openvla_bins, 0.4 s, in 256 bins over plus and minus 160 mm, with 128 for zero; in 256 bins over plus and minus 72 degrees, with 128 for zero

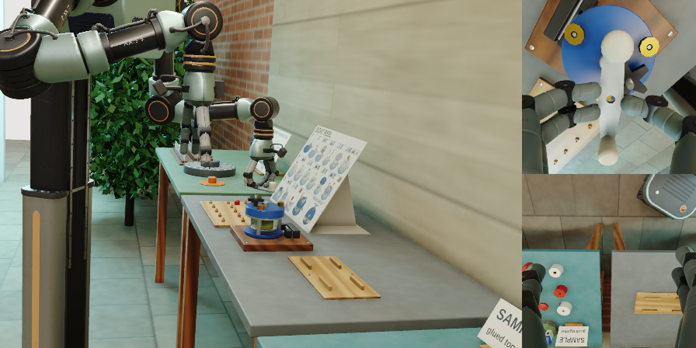R -118 -40 1146, -4 98 17, -30 -18 94, 126, tips 0 -75 146, 12 74 147, -12 74 147. L -4 41 1829, -7 98 18, -64 9 -76, 17, tips 0 19 130, 12 -15 131, -12 -15 131. Base. Camera 519, 7 -98 -18

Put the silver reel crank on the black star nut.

128 128 128 128 128 128 255 128 128 128 128 128 128 128 128 128 122 136 114 127 127 128 4 128 128 128 128 128 128 128 128 128 128 128 128
